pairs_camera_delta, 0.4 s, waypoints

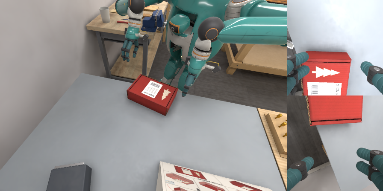R -70 -209 704, -17 81 56, -44 44 -78, 66, tips 0 -42 145, 12 41 146, -12 41 146. L 190 -39 572, -6 69 72, -46 62 -63, 80, tips 0 49 146, 12 -48 146, -12 -48 147. Base. Camera 607, 2 -63 -78

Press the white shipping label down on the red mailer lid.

done
